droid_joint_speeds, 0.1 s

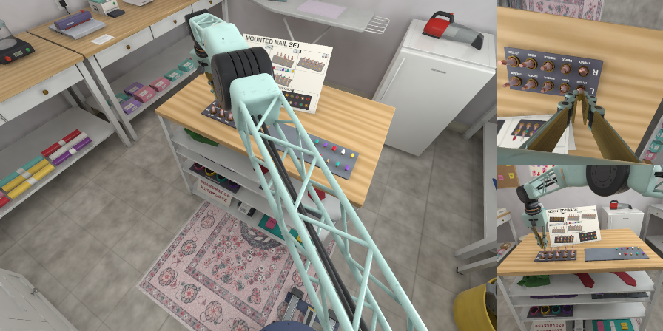R joints -51 78 25 -8 70 53, 790 864 78, 18 0 -98, 0 100 0, 10. Torso joints 217. Camera 44 248 778, 52 31 -80, 51 -86 0

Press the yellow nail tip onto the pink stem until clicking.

[0.00, 0.03, -0.02, 0.00, -0.01, 0.00, 1.00, 0.000]
